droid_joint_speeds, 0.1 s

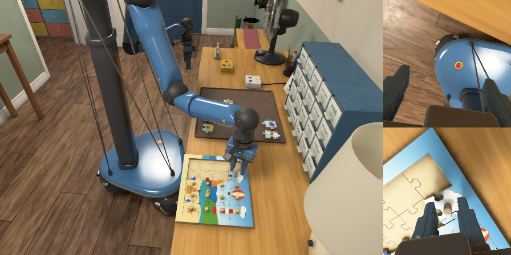R joints 52 21 85 0 -105 -106, 375 -591 47, 0 0 -100, 81 -58 0, 28. L joints 10 -21 132 0 -111 -10, 290 250 53, 0 0 -100, 0 -100 0, 94. Torso joints 625. Base. Camera 131 -1174 750, 10 76 -64, 99 -13 0

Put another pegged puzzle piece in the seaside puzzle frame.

[-0.42, -0.02, 0.06, 0.01, -0.03, 0.18, 0.70, 0.00, 0.00, 0.00, 0.00, 0.00, 0.00, 0.00, 0.000, 0.000, 0.000, 0.00]
